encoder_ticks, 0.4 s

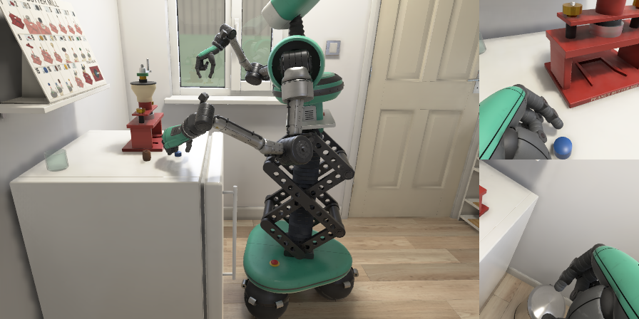R joints 69 42 -36 125 61 -101 52, 459 -104 1071, -3 15 -99, 98 20 0, 17, tips 15 24 124, 15 70 125, 7 43 74, -10 41 66, -21 39 60. L joints 0 23 41 112 69 -85 0, 422 392 877, 12 -59 -80, -99 -12 -6, 27, tips 15 -16 124, 15 -74 125, 7 -44 69, -10 -41 62, -21 -39 56. Torso joints 229. Base. Camera 56 1368 1219, 15 -93 -35, -99 -16 2
2833,2528,1635,3475,2745,904,2636,17,15,24,124,15,70,125,7,43,74,-10,41,66,-21,39,60,2049,2307,2516,3322,2832,1075,2049,27,15,-16,124,15,-74,125,7,-44,69,-10,-41,62,-21,-39,56,229,0,0,2048

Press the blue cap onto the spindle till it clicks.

2832,2529,1635,3475,2745,905,2635,17,15,25,124,15,70,125,7,43,74,-10,41,66,-21,39,60,2060,2300,2471,3399,2798,1074,2136,24,15,-20,124,15,-73,125,7,-44,74,-10,-41,64,-21,-39,58,229,0,0,2048
